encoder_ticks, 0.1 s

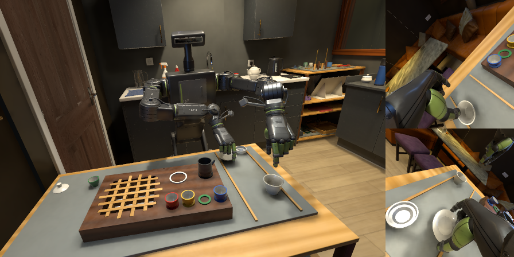R joints 84 8 -101 105 44 -78 90, 434 87 49, 0 1 -100, 96 26 0, 56, tips 15 -2 125, 15 93 126, 7 44 68, -10 40 60, -21 41 54. L joints 89 22 -77 54 71 -65 18, 696 145 180, -1 0 -100, -96 26 1, 38, tips 15 -10 124, 15 -83 126, 6 -43 74, -10 -40 66, -21 -39 60. Torso joints 354. Base. Camera 1191 -202 536, -91 15 -39, 20 98 -7
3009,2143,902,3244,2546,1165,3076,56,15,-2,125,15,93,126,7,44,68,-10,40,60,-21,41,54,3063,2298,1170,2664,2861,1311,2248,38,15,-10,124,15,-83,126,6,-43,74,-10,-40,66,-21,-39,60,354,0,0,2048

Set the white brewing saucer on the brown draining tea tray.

3054,2174,942,3272,2604,1146,3046,41,15,6,125,16,86,126,7,44,65,-10,40,58,-20,41,54,3064,2298,1170,2664,2862,1310,2248,39,15,-10,124,15,-84,126,6,-44,74,-10,-40,66,-21,-39,59,352,0,0,2048
